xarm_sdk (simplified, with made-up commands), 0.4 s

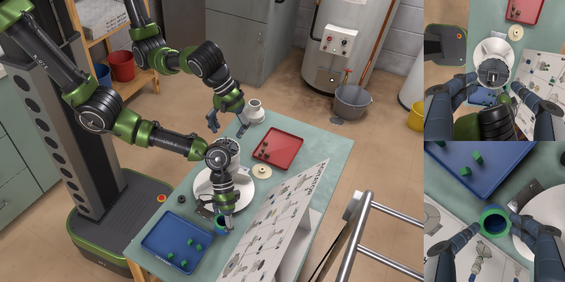R 616 -159 803, -1 0 -100, -67 75 1, 49, tips 0 -33 145, 12 33 146, -12 34 147. L 559 -5 1035, 0 0 -100, 100 -2 0, 57, tips 0 37 145, 12 -37 147, -12 -36 146. Base. Camera 814 -681 1722, -29 64 -71, 91 41 0
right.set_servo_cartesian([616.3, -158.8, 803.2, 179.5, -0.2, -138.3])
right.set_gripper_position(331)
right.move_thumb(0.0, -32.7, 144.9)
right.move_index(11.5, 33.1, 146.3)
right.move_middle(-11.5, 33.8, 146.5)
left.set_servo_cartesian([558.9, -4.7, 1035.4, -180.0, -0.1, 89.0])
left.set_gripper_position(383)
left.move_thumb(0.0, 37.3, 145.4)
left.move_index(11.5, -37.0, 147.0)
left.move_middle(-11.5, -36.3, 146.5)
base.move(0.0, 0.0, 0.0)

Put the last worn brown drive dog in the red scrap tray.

right.set_servo_cartesian([616.2, -158.6, 802.6, 179.5, -0.2, -138.3])
right.set_gripper_position(230)
right.move_thumb(0.0, -19.3, 142.0)
right.move_index(11.5, 22.3, 144.5)
right.move_middle(-11.5, 22.9, 144.6)
left.set_servo_cartesian([557.7, -11.7, 1008.7, -179.8, 0.0, 83.7])
left.move_thumb(0.0, 37.2, 145.3)
left.move_index(11.5, -37.3, 147.2)
left.move_middle(-11.5, -36.1, 146.2)
base.move(0.2, 0.0, 0.0)
